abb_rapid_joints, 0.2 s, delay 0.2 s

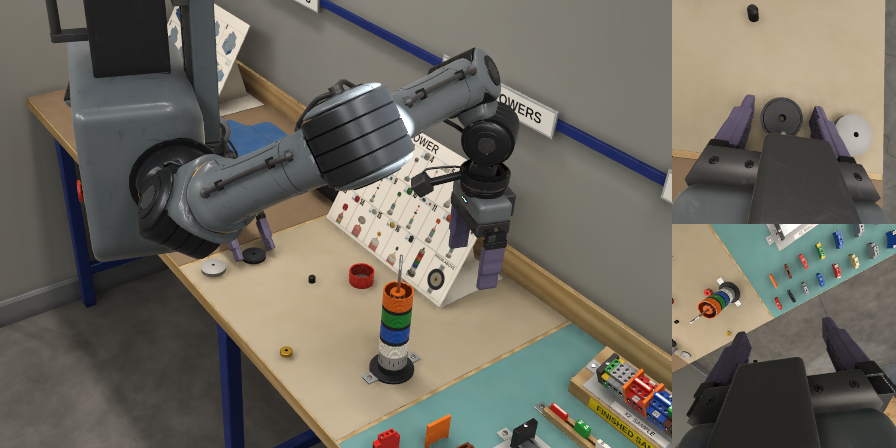R joints -34 137 45 112 -75 34 147, 446 -295 428, 0 0 -100, 0 -100 0, 94. L joints -42 55 13 102 -57 11 5, 243 364 24, 22 -65 -73, -95 -33 1, 72. Torso joints 518. Base. Camera -47 -1212 1160, 24 80 -55, 96 -28 3
T_ROB_R: MoveAbsJ [-33.7,136.5,44.6,111.8,-74.7,34.2,147.1], vmax, fine, tool0;
T_ROB_R: g_MoveTo 94.0;
T_ROB_L: MoveAbsJ [-42.3,54.6,12.5,102.2,-56.8,10.8,4.8], vmax, fine, tool0;
T_ROB_L: g_MoveTo 72.5;
Set_torso [518.4];
Set_base [0.0,0.0,0.0];

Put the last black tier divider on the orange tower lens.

T_ROB_L: MoveAbsJ [-42.3,54.5,12.3,102.1,-56.6,10.7,4.5], vmax, fine, tool0;
T_ROB_L: g_MoveTo 50.5;
Set_base [0.1,0.1,0.0];
